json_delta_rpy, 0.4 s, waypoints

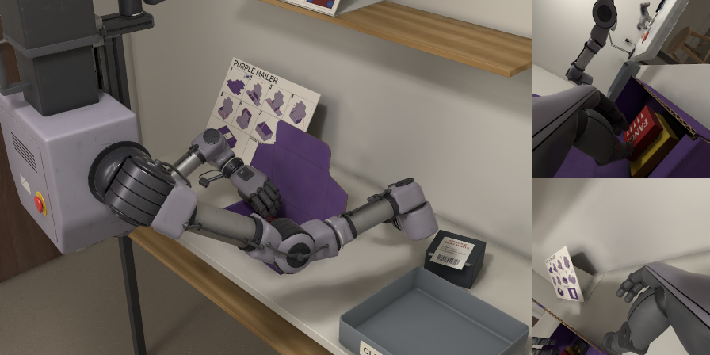R 666 -139 913, -32 86 -40, 95 29 -14, 57, tips 15 11 124, 24 83 125, 5 83 125, -14 83 122, -36 84 109. L 520 84 833, 35 -37 -86, 10 93 -36, 17, tips 15 -29 125, 22 -61 126, 5 -62 126, -12 -62 122, -31 -61 109. Base. Camera -406 -1243 1872, 50 71 -50, 81 -58 -2

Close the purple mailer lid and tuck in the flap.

{"right": {"position": {"x": -3.9, "y": 35.8, "z": -8.5}, "rotation": {"roll": -0.3, "pitch": -0.4, "yaw": -0.8}, "thumb": {"thumb_x": 0.1, "thumb_y": -0.5, "thumb_z": 0.0}, "index": {"index_x": 0.2, "index_y": 0.1, "index_z": 0.0}, "middle": {"middle_x": 0.0, "middle_y": -0.8, "middle_z": 0.0}, "ring": {"ring_x": -0.2, "ring_y": 0.1, "ring_z": 0.0}, "little": {"little_x": -0.1, "little_y": 0.1, "little_z": 0.0}}, "left": {"position": {"x": -0.6, "y": 0.2, "z": -12.2}, "rotation": {"roll": 0.0, "pitch": 0.1, "yaw": 0.0}, "grip": 0.00, "thumb": {"thumb_x": 1.3, "thumb_y": -11.7, "thumb_z": -3.1}, "index": {"index_x": -0.3, "index_y": 8.0, "index_z": -1.9}, "middle": {"middle_x": 0.0, "middle_y": 5.3, "middle_z": -0.9}, "ring": {"ring_x": 1.3, "ring_y": 9.2, "ring_z": 0.0}, "little": {"little_x": 1.6, "little_y": 7.0, "little_z": 0.0}}}
